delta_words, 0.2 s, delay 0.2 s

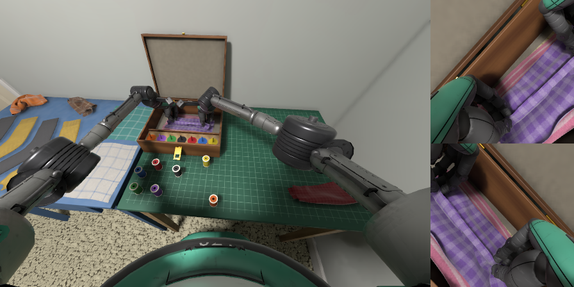R -61 506 523, -3 100 -9, -18 8 98, 0, tips 15 39 125, 21 52 126, 4 50 125, -12 47 122, -28 49 109. L -217 508 550, 1 99 -10, -36 -9 -93, 0, tips 16 -43 123, 21 -57 125, 5 -55 124, -13 -51 122, -28 -53 109. Base. Head 0 48. Camera 549, 0 79 61, 100 0 0

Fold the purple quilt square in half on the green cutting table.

R near 1 tipaway 0t501510497i500493497m500499499r500500500l500500500 L down 1 near 2 tipaway 0t500496499i499503499m500500500r500500500l500500500 B500500500
